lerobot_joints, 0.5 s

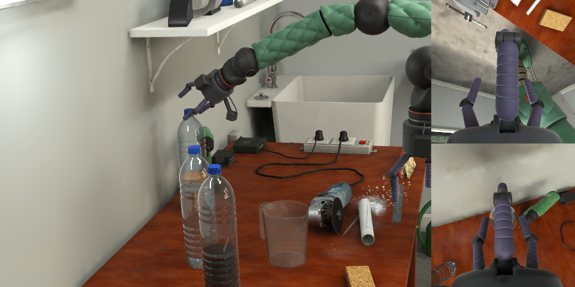R joints 56 43 12 45 -66 18 33, 469 -942 309, 28 -77 -58, -72 -57 41, 74. L joints -26 47 7 79 -21 58 38, 567 -60 295, 0 0 -100, 0 -100 0, 102. Torso joints 258. Camera 1608 705 795, -57 -77 -29, -79 61 -6
{"right_j1.pos": 55.6, "right_j2.pos": 42.8, "right_j3.pos": 11.6, "right_j4.pos": 44.6, "right_j5.pos": -65.7, "right_j6.pos": 18.3, "right_j7.pos": 32.7, "right_grip.pos": 73, "left_j1.pos": -25.5, "left_j2.pos": 46.8, "left_j3.pos": 6.9, "left_j4.pos": 78.6, "left_j5.pos": -21.3, "left_j6.pos": 58.3, "left_j7.pos": 38.5, "left_grip.pos": 100, "t1.pos": 257.6}

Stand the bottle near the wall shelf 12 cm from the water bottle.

{"right_j1.pos": 56.3, "right_j2.pos": 47.9, "right_j3.pos": 7.4, "right_j4.pos": 42.5, "right_j5.pos": -61.4, "right_j6.pos": 17.0, "right_j7.pos": 27.2, "right_grip.pos": 5, "left_j1.pos": -25.5, "left_j2.pos": 46.8, "left_j3.pos": 6.9, "left_j4.pos": 78.6, "left_j5.pos": -21.3, "left_j6.pos": 58.4, "left_j7.pos": 38.5, "left_grip.pos": 100, "t1.pos": 257.6}
